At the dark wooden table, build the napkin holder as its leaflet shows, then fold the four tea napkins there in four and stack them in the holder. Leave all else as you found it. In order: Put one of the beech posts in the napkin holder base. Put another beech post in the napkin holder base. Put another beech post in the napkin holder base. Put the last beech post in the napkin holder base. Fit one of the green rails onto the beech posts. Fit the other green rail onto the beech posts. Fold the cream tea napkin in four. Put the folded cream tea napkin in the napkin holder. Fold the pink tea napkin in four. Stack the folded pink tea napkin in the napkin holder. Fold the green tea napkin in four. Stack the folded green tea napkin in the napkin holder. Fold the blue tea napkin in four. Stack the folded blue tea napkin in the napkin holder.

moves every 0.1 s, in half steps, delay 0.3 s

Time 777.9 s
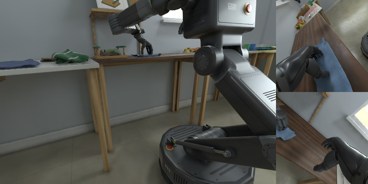C519 R601474544489598518452479585083t515498625i521596625m504596625r487596622l473593608e697422512 L523513535500600501412501453063t515492624i521415625m504415625r487414622l472412609e477468452

Lt500495500i500505500m500505500r500505500l500504500
Lt500495500i500505500m500505500r500505500l500504500
Lt500495500i500505500m500505500r500506500l500504500
L498510495t500495500i500505500m500505500r500506500l500504500
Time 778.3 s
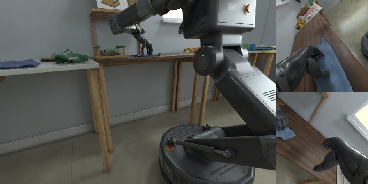C519 R601474545489598518452479585083t515498625i521596625m504596625r487596622l473593608e697422512 L523513535500600501412501453056t515490624i521420625m504419625r487422622l472419609e477468452

Lt500495500i500505500m500505500r500506500l500504500
L498508495t500494500i500505500m500505500r500506500l500504500
Li500505500m500505500r500506500l500504500
Lt500494500i500505500m500505500r500506500l500505500
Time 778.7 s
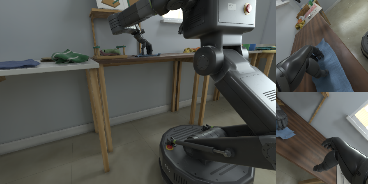C519 R601474545489598518452479585083t515498625i521596625m504596625r487596622l473593608e697422512 L523513535500600501412501453048t515488624i521424625m504425625r487429622l472424609e477468452

Lt500494500i500505500m500505500r500506500l500505500
Lt500494500i500505500m500505500r500506500l500505500
Lt501494500i500505500m500505500r500506500l500506500
Lt501493500i500505500m500505500r500506499l500506500
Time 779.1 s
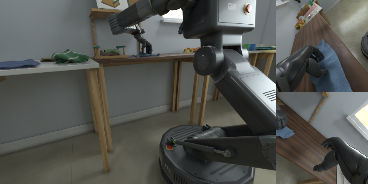C519 R601474545489598518452479585083t515498625i521596625m504596625r487596622l473593608e697422512 L523513535500600501412501453039t515484624i521429625m504431625r487436622l472430609e477468452

Lt501493500i500505500m500505500r500506499l500506500
Lt500493500i500505500m500505500r500506500l501506500
Lt500492500i500506500m500505500r500505500l501506500
Lt500492500i500506500m500505500r500505500l500506500
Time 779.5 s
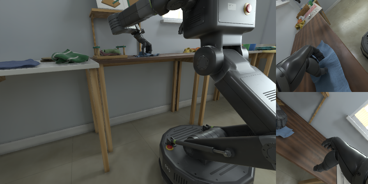C519 R601474545489598518452479585083t515498625i521596625m504596625r487596622l473593608e697422512 L523513535500600501412501453029t515479625i521434626m504437625r487444622l472437610e477467452

Lt501492500i500506500m500505500r500505500l500506500
Lt501491500i500506500m500505500l500506500
Lt501491500i500506500m500505500l500505500
Lt501491499i500507500m500506500
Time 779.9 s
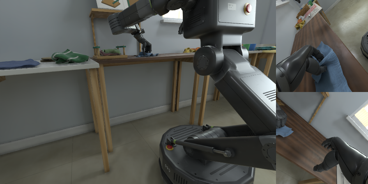C519 R601474545489598518452479585083t515498625i521596625m504596625r487596622l473593608e697422512 L523513535500600501412500453016t514473625i521440626m504444626r487451622l472445610e477467452

Lt501494499i500508499m500506500
Lt501493498i500506498m500503499
Lt501484496i499507497m500503498
L497508496t502476493i499511496m500505497
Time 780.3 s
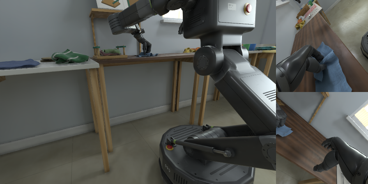C519 R601474544489598518452479585083t515498625i521596625m504596625r487596622l473593608e697422512 L523513535500600501412501453006t514468626i521446627m504449626r487453622l472451610e477467452

Lt503471489i499514494m501507496
hold
L497510496
Lt502475490
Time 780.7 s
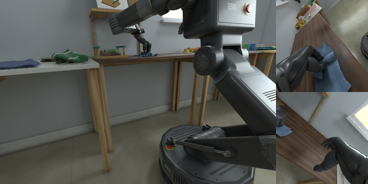C519 R601474545489598518452479585083t515498625i521596625m504596625r487596622l473593608e697422512 L523513535500600501412501453000t515464625i521448626m503450626r487453622l472451610e477467452

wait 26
L497496496
L498492495
L498482495
L500472496
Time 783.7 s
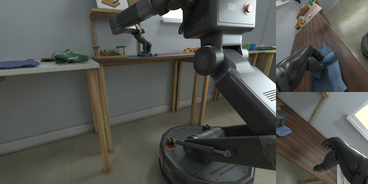C519 R601474545489598518452479585083t515498625i521596625m504596625r487596622l473593608e697422512 L523513535500600501412501453000t515463625i523448626m505449626r487453622l472451610e477468452

L499460497
L499458497
L499454497
L501456498
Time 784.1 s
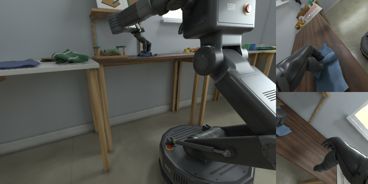C519 R600474545489598518452479585083t515498625i521596625m504596625r487596622l473593608e697422512 L522511535500600501412500453000t515463625i523448626m505449626r487452622l472451610e477466452

L501468498
L501486498
hold
hold
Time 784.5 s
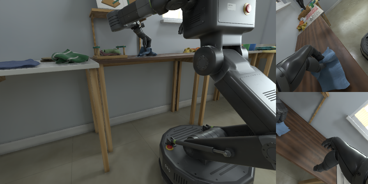C519 R601474545489598518452479585083t515498625i521596625m504596625r487596622l473593608e697422511 L522503535500600501412500453000t515463625i523448626m505449626r487452622l472451610e476463453

L498488499500498500500
L498476499500496500500
L498462499500494500500
L501454498498494499500
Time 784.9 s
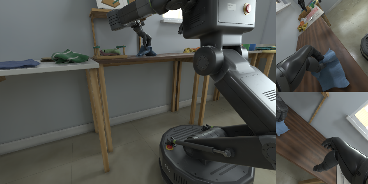C519 R601474545489598518452479585083t515498625i521596625m504596625r487596622l473593608e697422512 L523501535500600501412500453000t515463625i523448626m505449626r487452622l472451610e476462453

L500446500498492499500e498470504
L500444500500492500500e498468504
L498446499500492500500e497470501
L496446498500492500500
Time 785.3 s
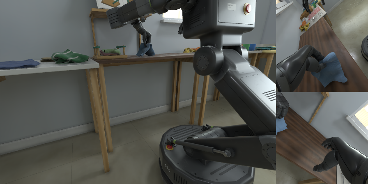C519 R600474545489598518452479585083t515498625i521596625m504596625r487596622l473593608e697422512 L522494535500600500414500450000t515463625i523448626m505449626r487452622l472451610e476460453

L496446500500490500500
L494450499500488500500
L494458499500482500500
L492468498500478500500
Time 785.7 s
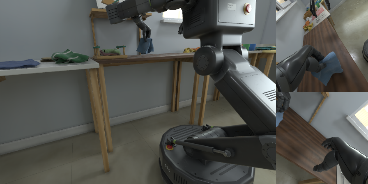C519 R601474545489598518452479585083t515498625i521596625m504596625r487596622l473593608e697422512 L522484535500600500417500445000t515463625i523448626m505449626r487452622l472451610e475454454

L492472498500474500500
L493476496500474500500
L493476496500472500500
L490476497500474500500
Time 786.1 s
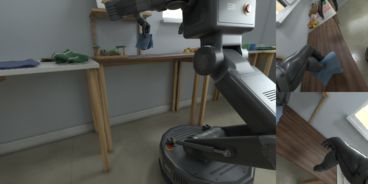C519 R601474545489598518452479585083t515498625i521596625m504596625r487596622l473593608e697422512 L521477535500600500424500435000t515463625i523448626m505449626r487452622l472451610e475450453

L490476497500474500500
L490478497500474500500e493480487
L492478498500474500500
L490480497500474500500
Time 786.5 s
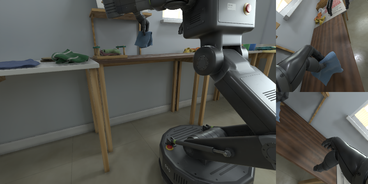C519 R601474545489598518452479585083t515498625i521596625m504596625r487596622l473593608e697422512 L519473535500600500436500423000t515463625i523448626m505449626r487452622l472451610e473448450

L490480497500474500500
L489482496502474501500
L489482496502474501500
L489482494502474501500
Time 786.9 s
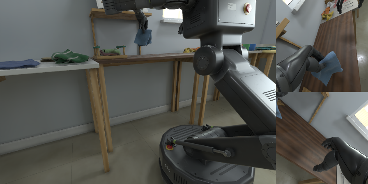C519 R601474545489598518452479585083t515498625i521596625m504596625r487596622l473593608e697422512 L517469535500600500451500413000t515463625i523448626m505449626r487452622l472451610e472444448

L489482494503474499500
L489484494503474499500
L489484496504474500500
L487484495504474500500
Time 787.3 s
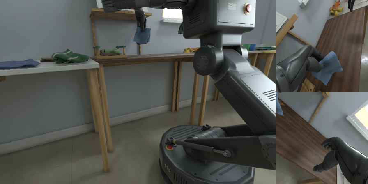C519 R600474545489598518452479585083t515498625i521596625m504596625r487596622l473593608e697422512 L515466534500600501466500406000t515463625i523448626m505449626r487452622l472451610e471442446

L488486493504474500500
L488486493505474498500
L488486493504474500500e495488488
L486488492504474500500e498486492
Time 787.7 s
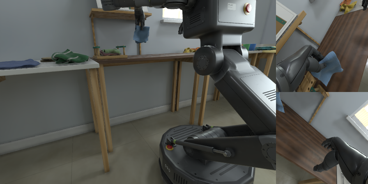C519 R600474545489598518452479585083t515498625i521596625m504596625r487596622l473593608e697422512 L513463534500600503483503402000t516463625i523448626m505449626r487452622l472451610e470440445

L488488493504474500500e498488492
L488488493505474498500e498492492
L488488493506474501500
L488490493504476500500
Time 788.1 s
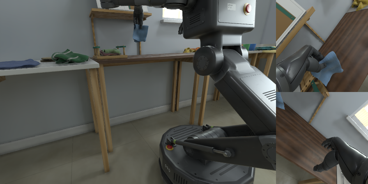C519 R600474545489598518452479585083t515498625i521596625m504596625r487596622l473593608e697422512 L510462533500600506500506400000t516463625i523448626m505449626r487452622l472451610e470438442

L489490494504480500500
R501498498 L491492495503484499500
hold
hold
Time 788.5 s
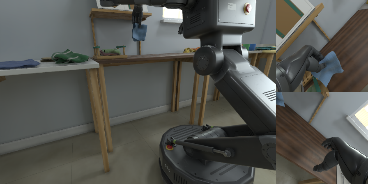C519 R600474544489598518452479585083t515498625i521596625m504596625r487596622l473593608e697422512 L508460532499600509516510402000t516463625i523448626m505449626r487452622l472451610e469436441

hold
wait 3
L491494495502498501500
L481490489502496501500
L466486484502494501500
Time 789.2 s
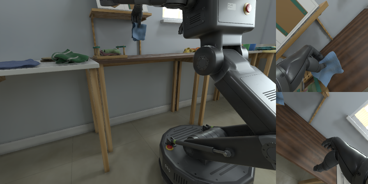C519 R601474545489598518452479585083t515498625i521596625m504596625r487596622l473593608e697422512 L507459532498599510521510403000t516463625i523448626m505449626r487452622l472451610e469436441

L456484481502494501500
L448482478504492502500
L446482478504492502500
L446482478504492502500
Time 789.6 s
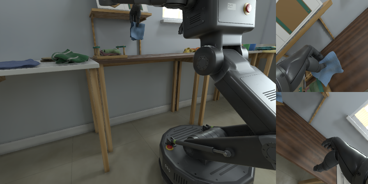C519 R601474545489598518452479585083t515498625i521596625m504596625r487596622l473593608e697422511 L503458531497599511524511404000t516463625i523448626m505449626r487452622l472451610e468436439

L448486478502494501500
L448488478504494502500e490500465
L446490478504494502500e490498460
L446492478504494500500
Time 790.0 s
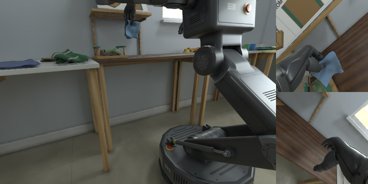C519 R601474544489598518452479585083t515498625i521596625m504596625r487596622l473593608e697422511 L493455527496599513529514405000t516463625i523448626m505449626r487452622l472451610e466437432

L448494478504494500500
L448496478
L447494480504496502500
L447494480504496502500
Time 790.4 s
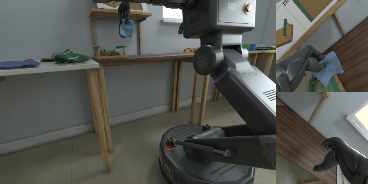C519 R601474544489598518452479585083t515498625i521596625m504596625r487596622l473593608e697421511 L483453523495599515532516407000t516463625i523448626m505449626r487452622l472451610e464437425

L446494478505494503500
L446494478504494502500
L445496479504494502500
L447500480505494503500
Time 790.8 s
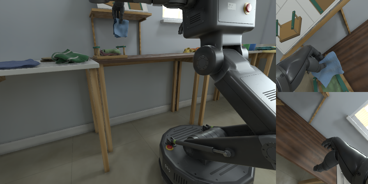C519 R600474545489598518452479585083t515498625i521596625m504596625r487596622l473593608e697422512 L472453519493598517535518408000t516463625i523448626m505449626r487452622l472451610e463439419

L449504481505496503500
L446504482507496504500
L447506485508496502500
L449512488510496503500
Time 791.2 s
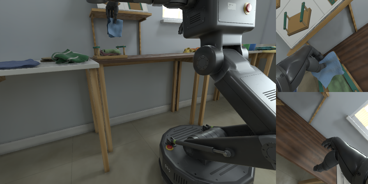C519 R600474544489598518452479585083t515498625i521596625m504596625r487596622l473593608e697421512 L462453516491598520538522410000t516463625i523448626m505449626r487452622l472451610e462440413

L455518496513496505500
L466522504516498509500
L475526512518500510500
L483528518519500508500
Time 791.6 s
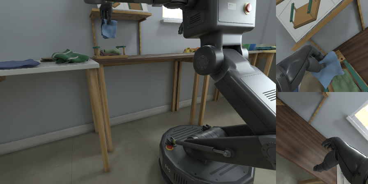C519 R600474544489598518452479585083t515498625i521596625m504596625r487596622l473593608e697422512 L452455514489596525539527412000t516463625i523448626m505449626r487452622l472451610e461443407

L486530522520500509500
L487530527520500509500
L489530528520500509500
L488530530520500509500e499508502
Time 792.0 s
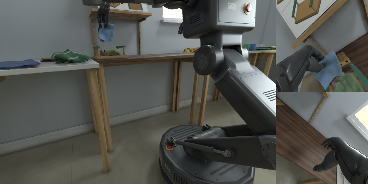C519 R600474544490598518452479585083t515498625i521596625m504596625r487596622l473593608e697421512 L446460517484592535538539416000t516463625i523448626m505449626r487452622l472451610e461446403

L488530530520500509500e500512504
L487530532520500509500
L487530532519500508500
L490528526514500508500
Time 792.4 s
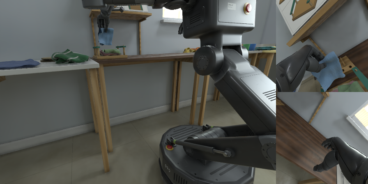C519 R600474544490598518452479585083t515498625i521596625m504596625r487596622l473593608e697422512 L443466523479586547535551422000t516463625i523448626m505449626r487452622l472451610e461449403

L491520520511500506500
L496510511507500504500
hold
hold
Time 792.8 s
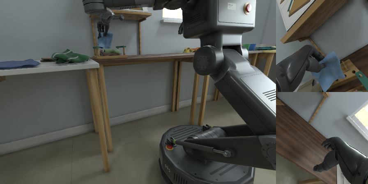C519 R600474544490598518452479585083t515498625i521596625m504596625r487596622l473593608e697422512 L441472529475579556532561428000t516463625i523448626m505449626r487452622l472451610e461452405

hold
hold
hold
L504496497
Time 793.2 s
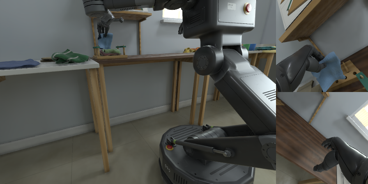C519 R600474544490598518452479585083t515498625i521596625m504596625r487596622l473593608e697422512 L440473530474578557532563429000t516463625i523448626m505449626r487452622l472451610e462454406

hold
hold
hold
hold
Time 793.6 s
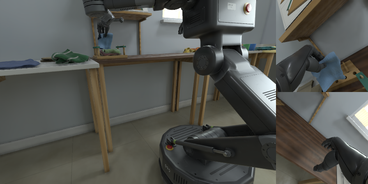C519 R600474544490598518452479585083t515498625i521596625m504596625r487596622l473593608e697422512 L440473530474578557532563429000t516463625i523448626m505449626r487452622l472451610e462454406

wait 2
L502502496
L505506491
L506512485
L509516480
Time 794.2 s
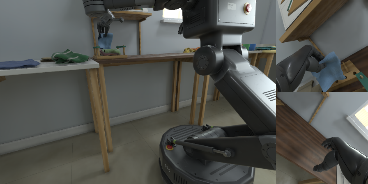C519 R600474544490598518452479585083t515498625i521596625m504596625r487596622l473593608e697422512 L440473530474578557532563429000t516463625i523448626m505449626r487452622l472451610e462454406

L509516475
L512512474
L512510474
L514510474
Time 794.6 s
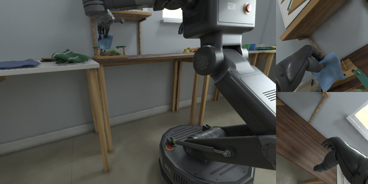C519 R600474544490598518452479585083t515498625i521596625m504596625r487596622l473593608e697422512 L441475528474578557532563429000t516463625i523448626m505449626r487452622l472451610e462455404

L514510471
L514506471
L514506471
L515506472
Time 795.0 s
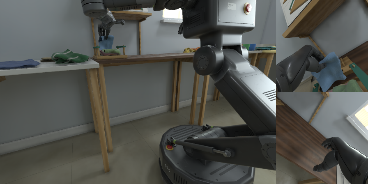C519 R600474544489598518452479585083t515498625i521596625m504596625r487596622l473593608e697422512 L443478523474578557532563429000t516463625i523448626m505449626r487452622l472451610e462455399

L513508473
L514508474
L513508473
L514508474
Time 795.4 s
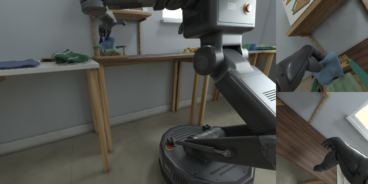C519 R600474544490598518452479585083t515498625i521596625m504596625r487596622l473593608e697422512 L445480518474578557532563429000t516463625i523448626m505449626r487452622l472451610e463455394

L511504476
L510504482
hold
hold
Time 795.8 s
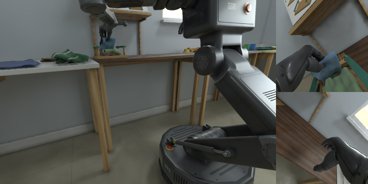C519 R600474544490598518452479585083t515498625i521596625m504596625r487596622l473593608e697422512 L448482513474578557532563429000t516463625i523448626m505449626r487452622l472451610e464454389

hold
hold
hold
L504500493
L506502489
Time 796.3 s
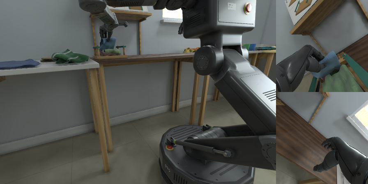C519 R600474544490598518452479585083t515498625i521596625m504596625r487596622l473593608e697422512 L449483511474578557532563429000t516463625i523448626m505449626r487452622l472451610e464453387

L508504481
L511504476
L512506474
L512508474
L511512476499500497500
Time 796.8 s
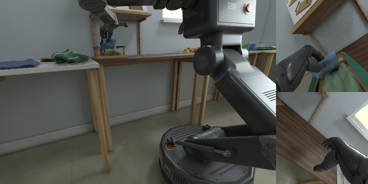C519 R600474544490598518452479585083t515498625i521596625m504596625r487596622l473593608e697422512 L450484509474578557532563429000t516463625i523448626m505449626r487452622l472451610e464452386

L511512476
L512514477
L512516477
L511516479
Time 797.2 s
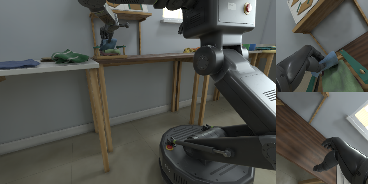C519 R600474544489598518452479585083t515498625i521596625m504596625r487596622l473593608e697422512 L451486504475578557533563429000t516463625i523448626m505449626r487452622l472451610e465451382

L511516481
L509518480
L511518481
L511518481
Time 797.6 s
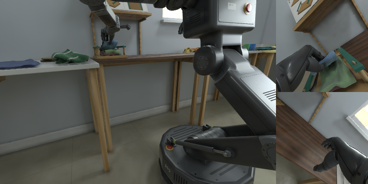C519 R600474544489598518452479585083t515498625i521596625m504596625r487596622l473593608e697422512 L453489500475578557533563429000t516463625i523448626m505449626r487452622l472451610e467449379

L510518482
L506516485
L506512489
L503506495
